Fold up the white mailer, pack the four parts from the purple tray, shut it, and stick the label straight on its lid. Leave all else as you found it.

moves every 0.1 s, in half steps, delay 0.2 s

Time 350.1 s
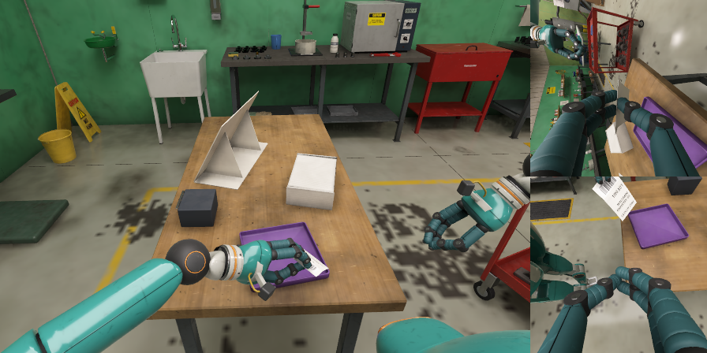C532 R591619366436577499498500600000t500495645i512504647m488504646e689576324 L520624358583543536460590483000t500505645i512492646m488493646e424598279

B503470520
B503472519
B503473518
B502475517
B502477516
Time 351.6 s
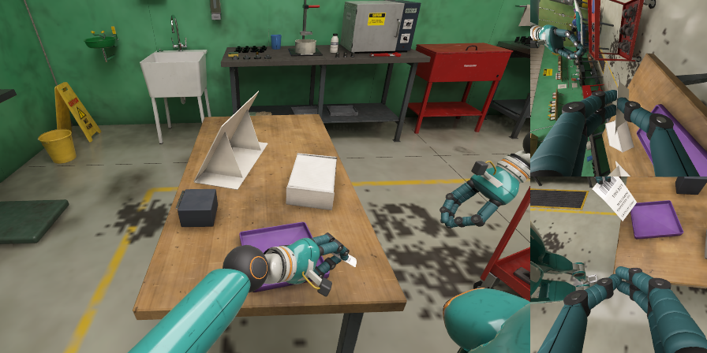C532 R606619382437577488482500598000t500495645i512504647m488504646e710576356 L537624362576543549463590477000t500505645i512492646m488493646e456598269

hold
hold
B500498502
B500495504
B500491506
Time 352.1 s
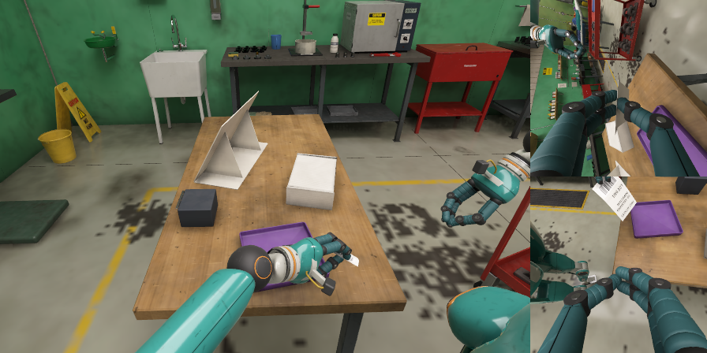C532 R607619382437577488482500598000t500495645i512504647m488504646e711576357 L538624362576543549464590476000t500505645i512492646m488493646e457598269

B500488509
B500485511
B500482513
B499479515
B499477518
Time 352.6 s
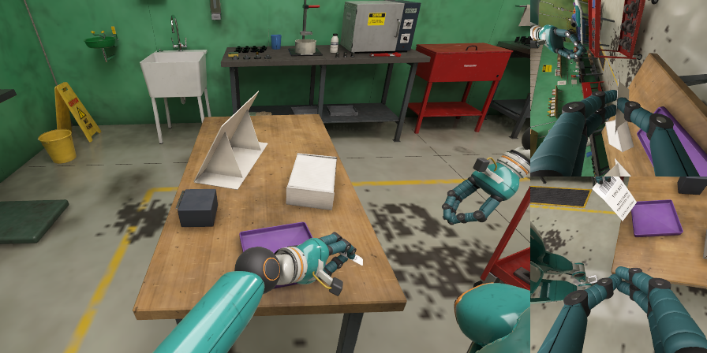C532 R609619385438577486478500598000t500495645i512504647m488504646e714576364 L542624363574543552465590475000t500505645i512492646m488493646e464598266

B500474520
B500472521
B500470522
B499467524
B499465526
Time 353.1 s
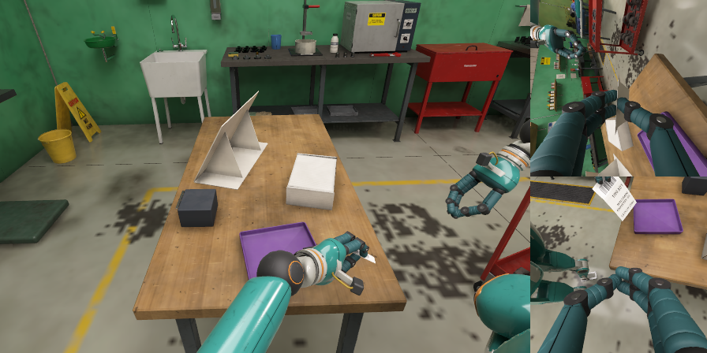C532 R615619391439577481471500596000t500495645i512504647m488504646e721576378 L549624364570543557466590473000t500505645i512492646m488493646e479598262

B500464527
B500463527
B500462528
B500461529
B500461529
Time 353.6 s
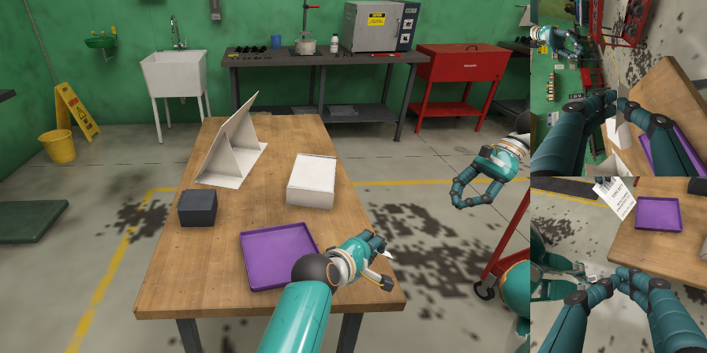C532 R622619400441577475461500592000t500495645i512504647m488504646e729576397 L559624366564543564469590469000t500505645i512492646m488493646e499598257

B499460530
B499461530
B500461529
B500461528
B500462528
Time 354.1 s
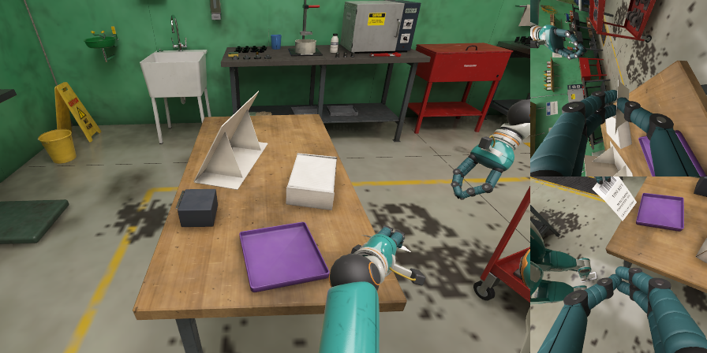C532 R628619410444577469451500587000t500495645i512504647m488504646e734576419 L570624369556543571473590466000t500505645i512492646m488493646e522598255

B500463528
B500464527
B499466525
B499468524
B500470523
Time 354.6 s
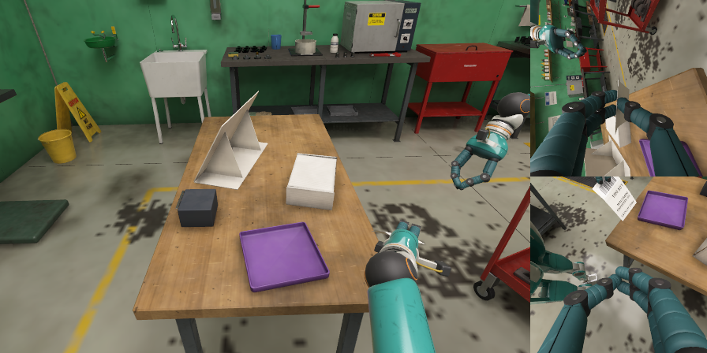C532 R633619420448577463443500582000t500495645i512504647m488504646e738576440 L579624374549543576477590464000t500505645i512492646m488493646e543598255

B500472521
B500474519
B499477517
B499480515
B500483513
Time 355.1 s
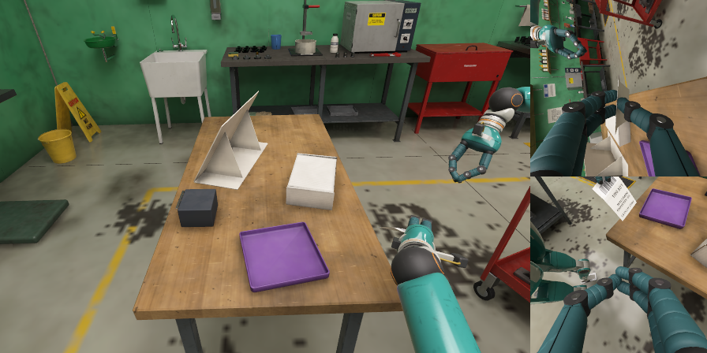C532 R636619428451577459437500577000t500495645i512504647m488504646e739576456 L585624378543543579479590462000t500505645i512492646m488493646e559598256

B500486511
B500489508
B500492506
B500495504
hold
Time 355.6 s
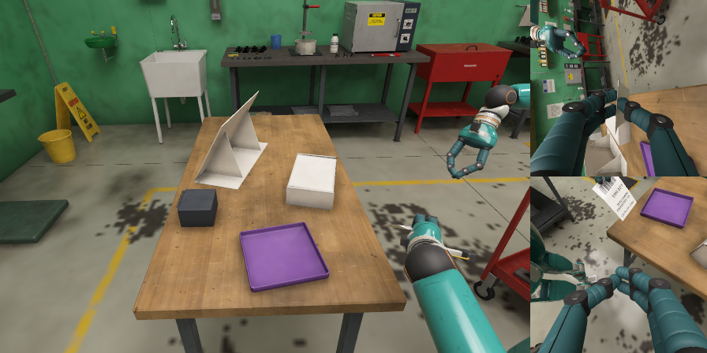C532 R637619432452577457434500575000t500495645i512504647m488504646e739576464 L588624380540543581481590461000t500505645i512492646m488493646e567598257

B500498501
B501496502
B502493505
B504490507
B505488509
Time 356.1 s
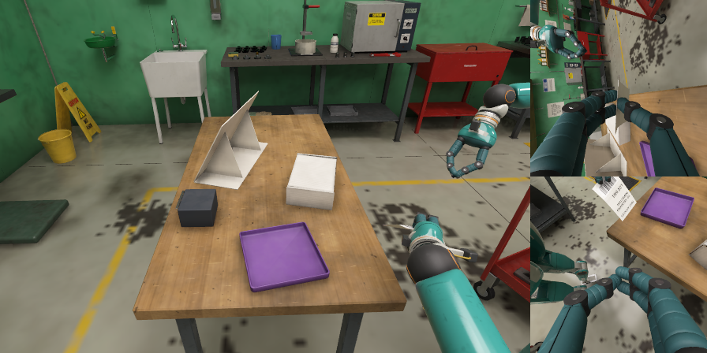C532 R637619433453577457433500574000t500495645i512504647m488504646e738576466 L589624380539543581481590461000t500505645i512492646m488493646e568598258

B505485511
B506483513
B507480515
B508478517
B509476518
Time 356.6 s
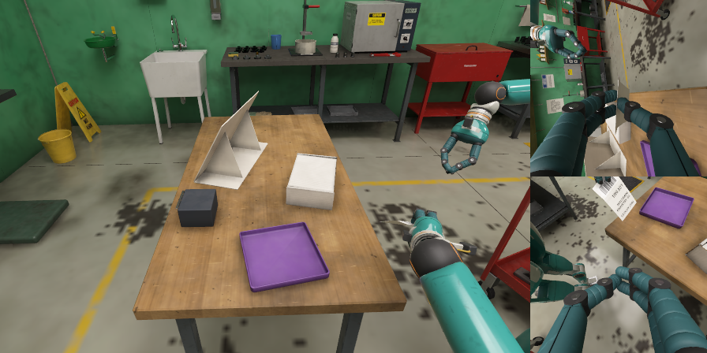C532 R635619440455577455430500571000t500495645i512504647m488504646e735576477 L590623385535543583483590460000t500505645i512492646m488493646e575598262

B510474520
B511472521
B511470523
B512468524
B513467525
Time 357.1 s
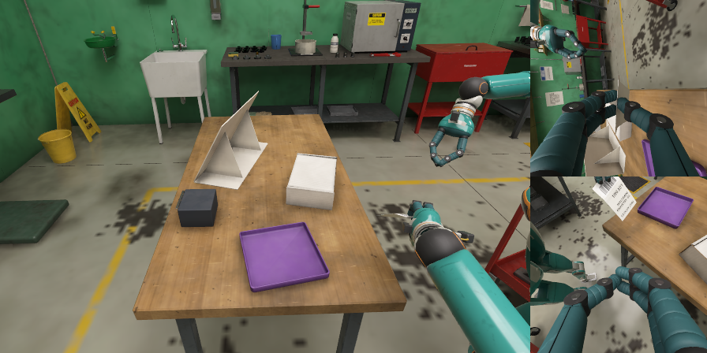C532 R632619451458577452425500566000t500495645i512504647m488504646e729576496 L591624393529543585486590459000t500505645i512492646m488493646e585598269

B513465526
B514464527
B514463528
B515462529
B515461530
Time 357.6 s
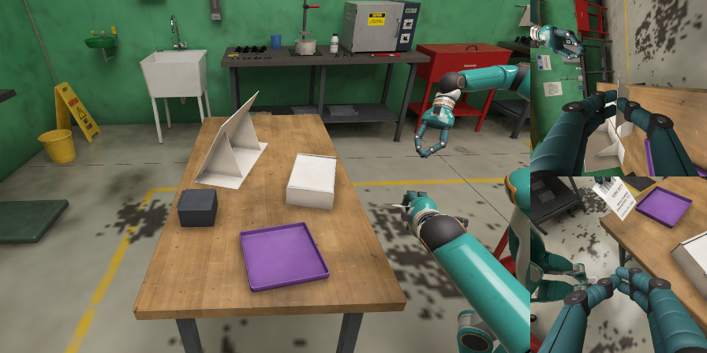C532 R626619465463577448418500558000t500495645i512504647m488504646e718576520 L591624403520543588490590458000t500505645i512492646m488493646e598598279

B515461530
B515461530
B515461530
B516460530
B516460530
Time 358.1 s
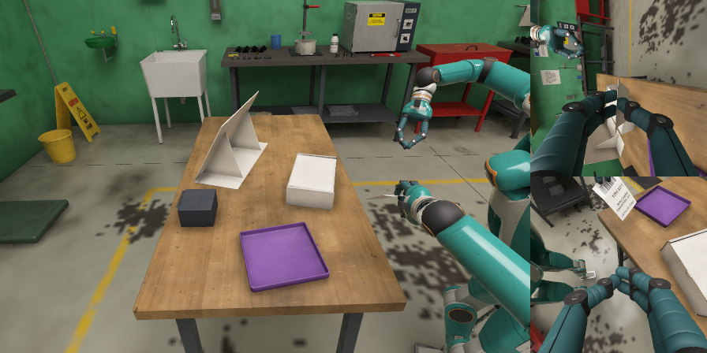C532 R618619480470577444412500548000t500495645i512504647m488504646e703576545 L590624415510543590495590457000t500505645i512492646m488493646e611598292

B515460530
B515461530
B515462529
B514463528
B514464527
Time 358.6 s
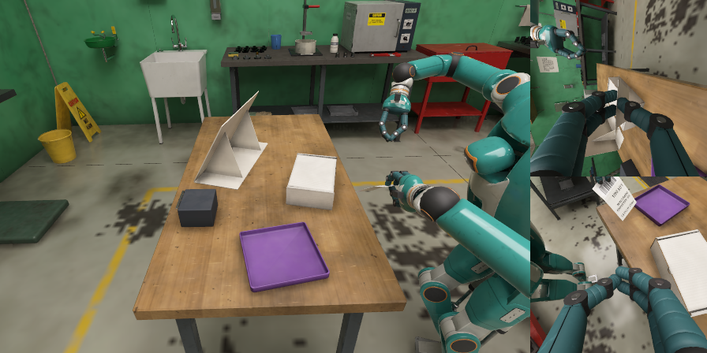C532 R609619495476577441407500538000t500495645i512504647m488504646e686576568 L588623426500543590500590457000t500505645i512492646m488493646e623598307

B513465527
B513466526
B512468524
B512470523
B511471522
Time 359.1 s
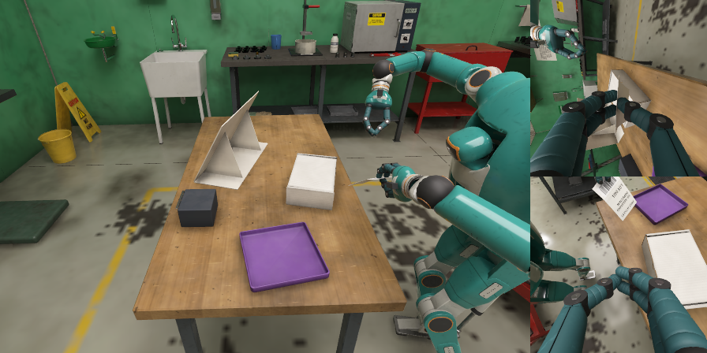C532 R599619506482577439404500529000t500495645i512504647m488504646e669576587 L585624436491543590504590457000t500505645i512492646m488493646e631598321

B510473520
B509475518
B508478517
B507480516
B507482514
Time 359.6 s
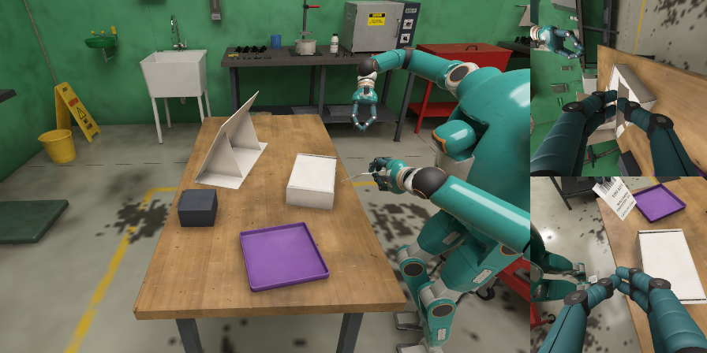C532 R591619515487577437402500521000t500495645i512504647m488504646e654576600 L583624443484543589507590457000t500505645i512492646m488493646e637598332

B506484511
B505487509
B504490508
B502493506
B501495504
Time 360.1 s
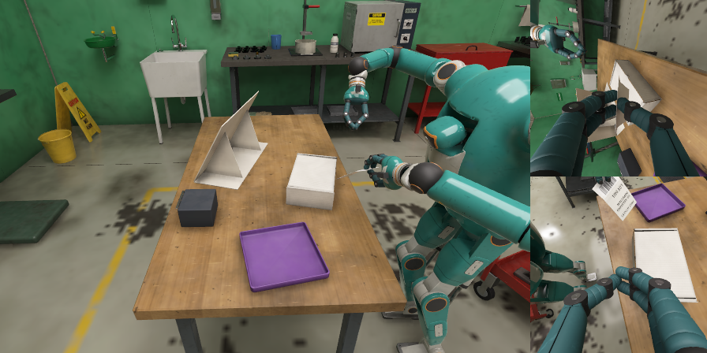C532 R586619519489577437402500517000t500495645i512504647m488504646e646576607 L581624447481543588509590458000t500505645i512492646m488493646e640598338

hold
hold
hold
hold
hold
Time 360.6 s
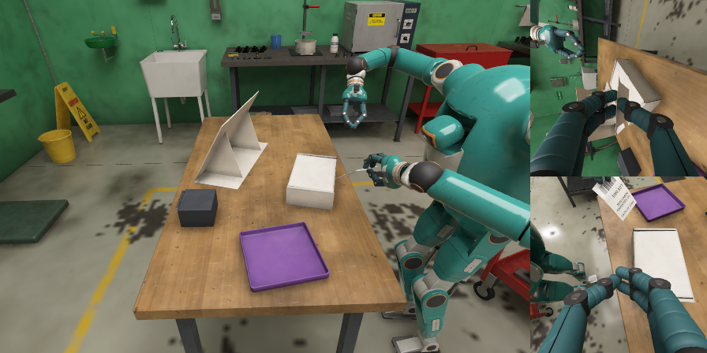C532 R585619519490577437401500517000t500495645i512504647m488504646e645576608 L581624448480543588510590458000t500505645i512492646m488493646e640598339

hold
hold
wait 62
R462510496514496498500 L486508534504488500500t500493497i500506498m500505498
R426522491528492496500 L469516568508478498500t500497499i500502499m500502499
R416526487532492496500 L465516576510476498500t500501500i500499500m500499500
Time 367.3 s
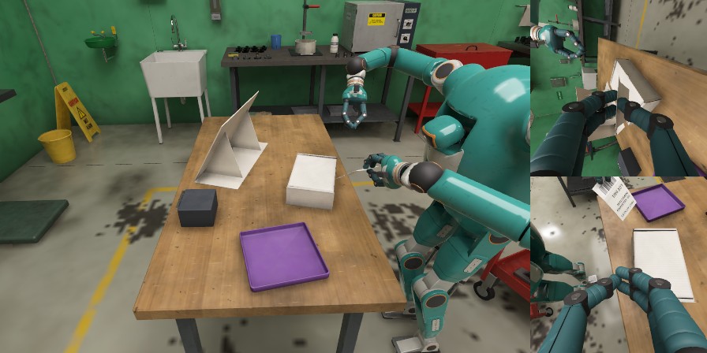C532 R585620519490578438401500516000t500495645i512504646m488504646e641578606 L580624448479543588510590458000t500505645i512492646m488493646e639599340

R428522489528492498500 L473512566508478500500t500502500i500498500m500498500
R432520489528492498500 L479510566508480500500t500503500i500497500m500497500e471586554
R424522489530492498500 L473514574510476498500t500505500i500496500m500496500e481626576
R414526489534492498500 L463518578510472498500t500510500i500494500m500494500e487636598
R410530489536492498500 L461516580510470498500t500510499i500496500m500496500e495624612
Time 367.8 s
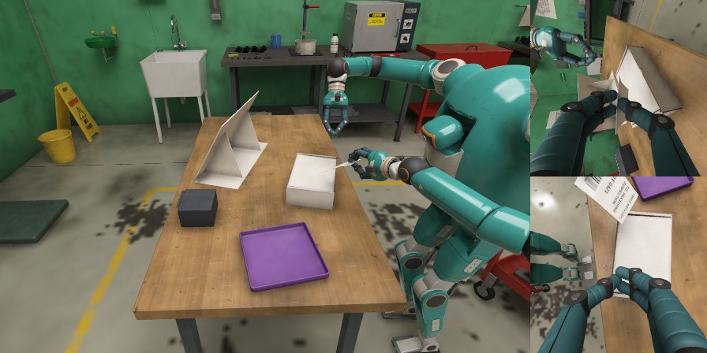C532 R564626517497592461400500508000t500495645i512504646m488504646e615584590 L573627468462536585518593468001t500508646i512490647m488490646e628616354

R424524489530492500500 L463516582510470498500t500509499e501610622
R460510494516496500500 L467516584510472500500
L467518582510472500500t500503500
L469518582510472500500
R500500500500500502500 L473526570508476500500t500500501
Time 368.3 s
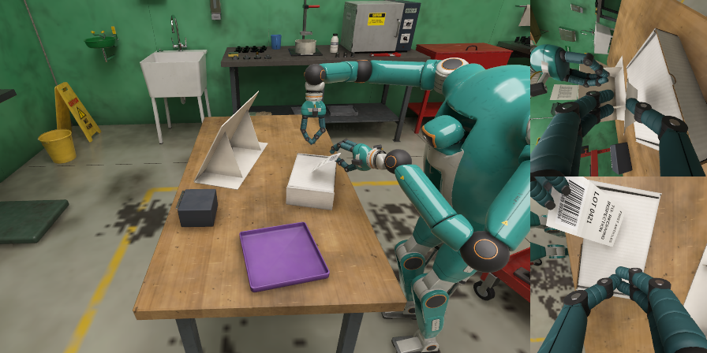C532 R547632516501598483400501502000t500495645i512504646m488504646e602583574 L562632490442529576526595484017t500520645i512485647m488486646e628643386

R500502500 L484544544504486500500t500498501
L494552518502494496500
L504546502498498484500t500497500
L508534498492498472500t500497500
L508522498490500466500
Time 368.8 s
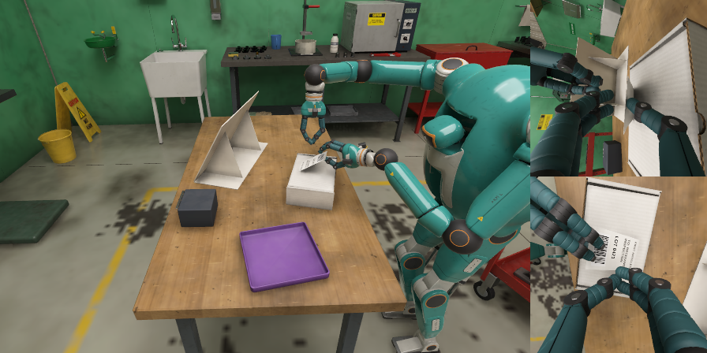C532 R547632516500599483400500502000t500495645i512504646m488504646e602583574 L557641502432527568531595493016t500519646i512485647m488486646e634651402

L506518500490500464500t500498500
L502518498490500464500
L502514500492500468500
L500508500496500482500
hold
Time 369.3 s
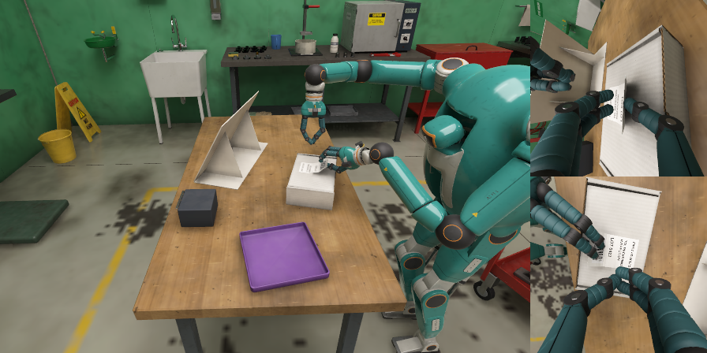C532 R547632516500599483400500502000t500495645i512504646m488504646e602583575 L559648501445552565558580486013t500516646i512485647m488486646e626646405

hold
hold
hold
hold
Lt500501499
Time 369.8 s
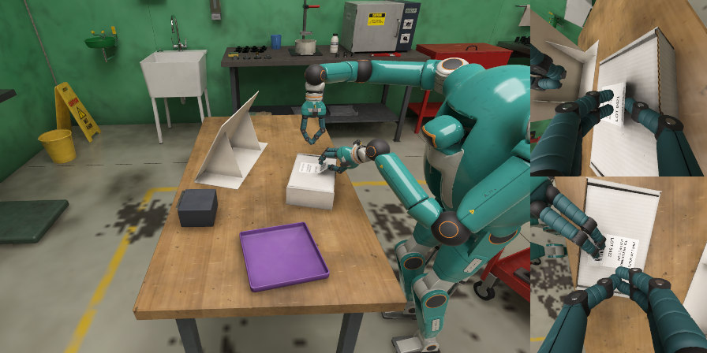C532 R547632516500598483400500502000t500495645i512504646m488504646e602583575 L559649501447556564562577485013t500515646i512485647m488486646e625646405

hold
hold
hold
hold
hold
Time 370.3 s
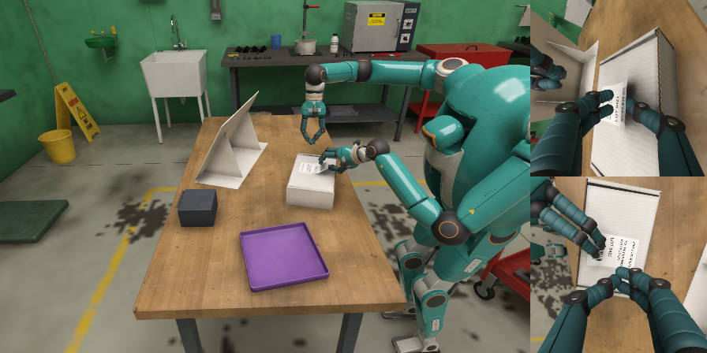C532 R547632516500598483400500502000t500495645i512504646m488504646e602583575 L559649502447555564562577485014t500517645i512485647m488486646e625646405

Lt500500501
hold
Lt500499501
hold
hold
hold
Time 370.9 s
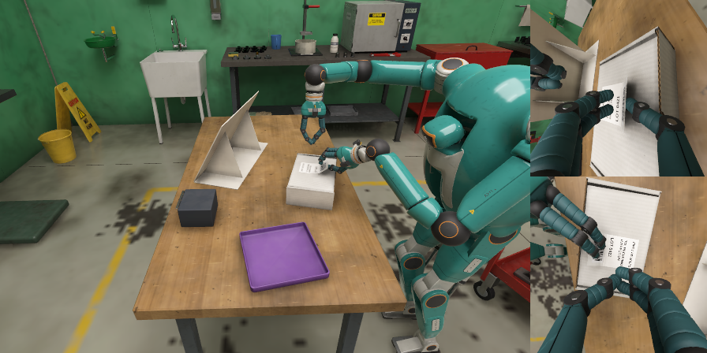C532 R547632516500598483400500502000t500495645i512504646m488504646e602583575 L559649501447555564562577485014t500516646i512485647m488486646e625646405

hold
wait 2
Lt500500499
hold
hold
Lt500501500
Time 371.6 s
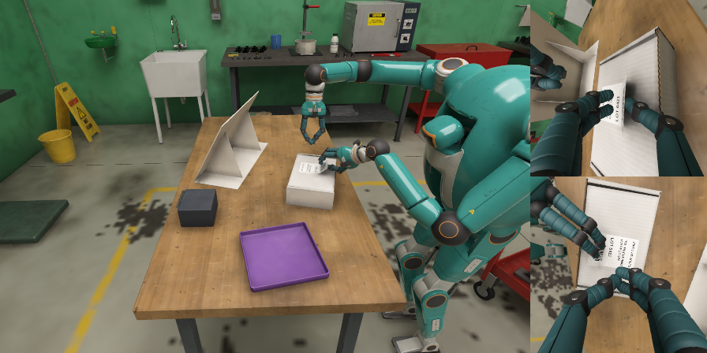C532 R547632516500598483400500502000t500495645i512504646m488504646e602583575 L559649501447555564562577485013t500516645i512485647m488486646e625646405

hold
hold
hold
hold
hold
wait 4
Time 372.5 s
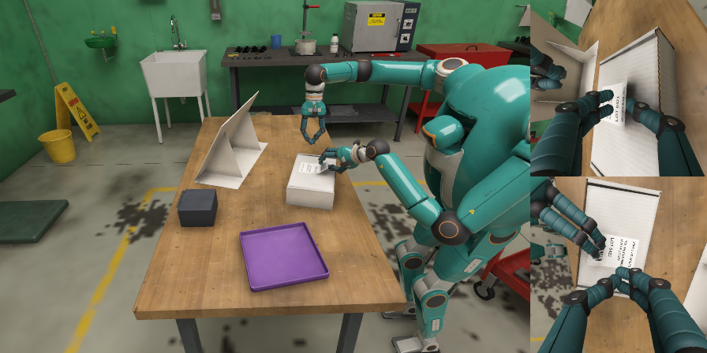C532 R547632516500598483400500502000t500495645i512504646m488504646e602583575 L559649501447555564562577485014t500516645i512485647m488486646e625646405

Lt500500501
hold
hold
Lt500499500
hold
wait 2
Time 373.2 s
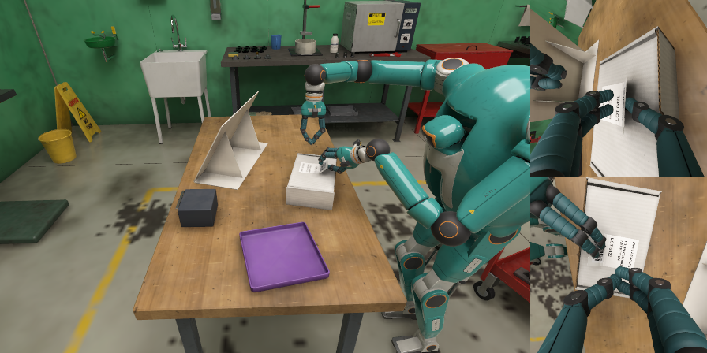C532 R547632516500598483400500502000t500495645i512504646m488504646e602583575 L559649501447555564562577485013t500516646i512485647m488486646e625646405

hold
hold
Lt500500499
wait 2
R488524480
R478548460
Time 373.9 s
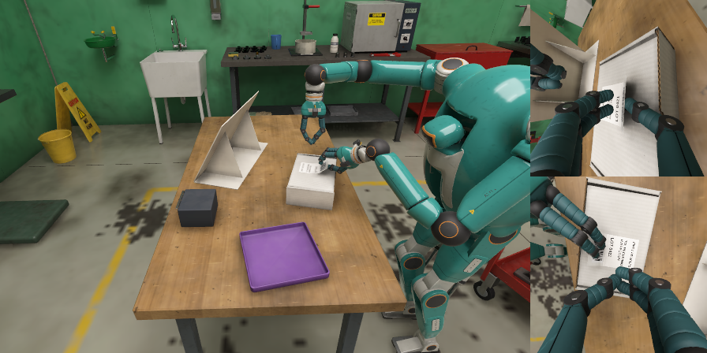C532 R547632516500598483400500502000t500495645i512504646m488504646e602583575 L559649501447555564562577485013t500516645i512485647m488486646e625646405

R478558454 Lt500501500
R480552460
R488546474 L500498502
R494540486 L500498502500502500500t500500501
R498536496
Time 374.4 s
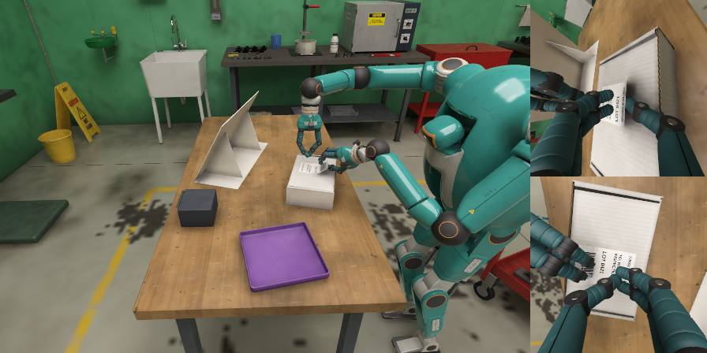C532 R542644507500599483400500502000t500495645i512504646m488504646e598590565 L559649501447555564562577485014t500516645i512485647m488486646e625646405

R500532498
R502520500
hold
hold
hold
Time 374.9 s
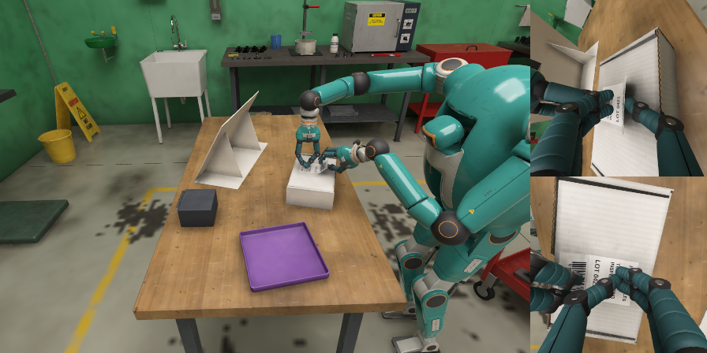C532 R542651505500599483400500502000t500495645i512504646m488504646e598594564 L559648502448556565562577484013t500516646i512485647m488486646e625646405

hold
hold
hold
hold
R500506500
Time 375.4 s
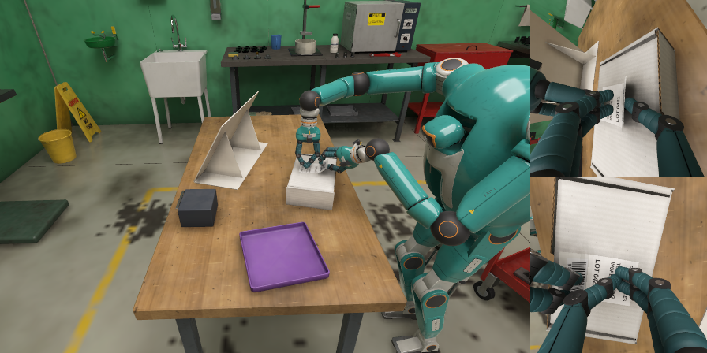C532 R542651506500598483400500502000t500495645i512504646m488504646e598593564 L559648502448556565562577484013t500516646i512485647m488486646e625646405

R500510498 Lt500501500
R500514498
R498514498
R500514498 Lt500500499
R502516498t500503499 Lt500499500
hold
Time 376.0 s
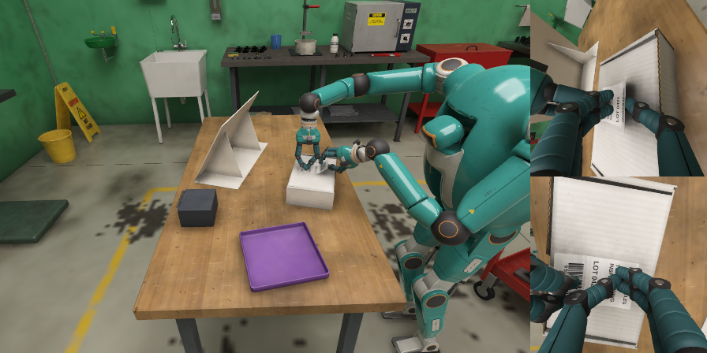C532 R541653505499599483400499502000t500495645i512504646m488503645e598595564 L559648502448555565562577484014t500517646i512485647m488486646e625646405

Rt500504499i500497499
R504516498t500508496i500493497m500496499 L498500500
Rt500512494i500490496m500493498
hold
R504514498i500491496 Lt500501500
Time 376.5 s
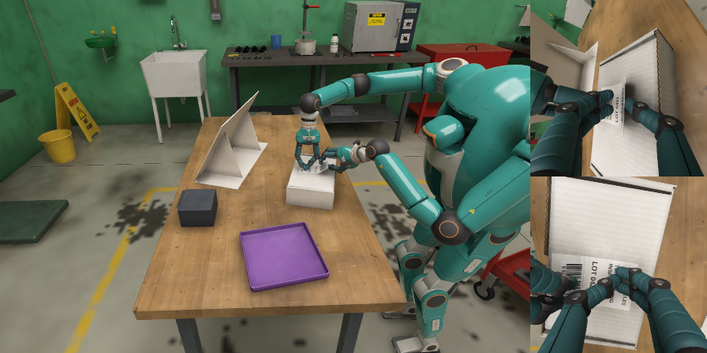C532 R541653505499599483400499502000t500496645i512503646m488503644e598595563 L559649502448556565562577484013t500516646i512485647m488486646e625646405

Ri500492496
hold
hold
L502498500
L504498498
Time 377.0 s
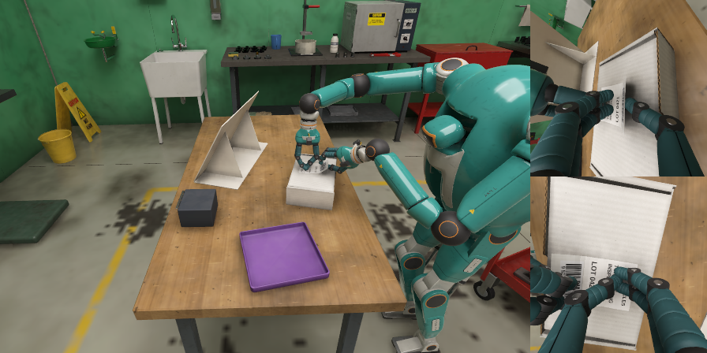C532 R541654505499599483400499502000t500497644i512502646m488502644e598595563 L559649502448556565562577484014t500516646i512485647m488486646e625646405

L506500498
L506500498
L508498498t500499500
Lt500499499
Rt500510495
